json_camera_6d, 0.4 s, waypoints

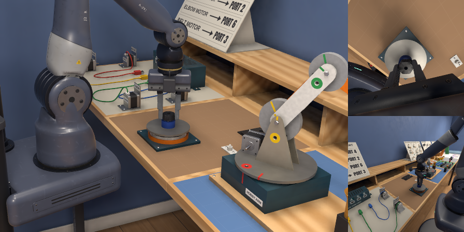R -14 -5 1344, -2 93 37, 100 3 0, 33. Camera 573, 3 -93 -38
{"arm": {"position": [-0.014, -0.005, 1.344], "rotation": [0.007, -0.373, 0.928, 1.000, 0.026, 0.002], "gripper": 0.033}}

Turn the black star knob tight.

{"arm": {"position": [-0.014, -0.005, 1.345], "rotation": [0.227, -0.356, 0.906, 0.974, 0.108, -0.201], "gripper": 0.022}}
